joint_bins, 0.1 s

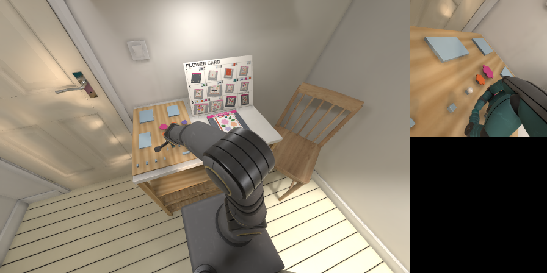R joints -76 9 -52 124 -20 13 37, 458 165 30, 4 0 -100, 99 13 4, 2, tips 15 26 90, 16 45 92, 6 37 55. Torso joints 430. Base. Head -18 50. Camera 12 136 578, 61 -20 -77, -31 -95 0

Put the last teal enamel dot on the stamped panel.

169 127 158 127 174 128 66 0 128 128 128 128 128 128 128 128 128 128 128 128 128 128 128
